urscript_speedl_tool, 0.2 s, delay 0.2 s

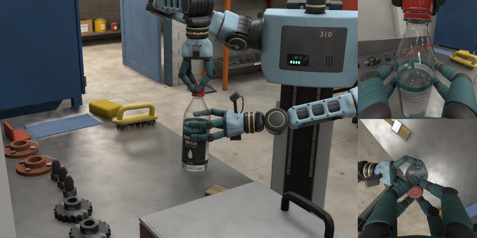R 47 372 1267, 0 100 0, -100 0 5, 0, tips 24 -4 130, 19 10 129, -19 1 136, -19 -14 130. L 48 486 1266, -98 10 16, 16 -1 99, 63, tips 19 36 130, 19 -43 131, -19 -45 132, -19 34 131. Camera 1497, 0 35 94, 100 0 0

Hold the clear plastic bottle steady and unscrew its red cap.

speedl(in_tool([0.000, 0.000, -0.002, -0.01, 0.00, -2.01]), a=5) # right
rq_move(255) # right
set_thumb([0.002, -0.019, 0.007]) # right
set_index([0.000, 0.000, 0.000]) # right
set_middle([-0.005, 0.003, 0.001]) # right
set_ring([-0.010, 0.000, 0.000]) # right
speedl(in_tool([0.000, 0.000, 0.000, 0.00, 0.00, 0.00]), a=5) # left
rq_move(145) # left
set_thumb([0.000, 0.000, 0.000]) # left
set_index([0.000, -0.005, -0.001]) # left
set_middle([0.000, -0.006, -0.005]) # left
set_ring([0.000, 0.000, 0.000]) # left
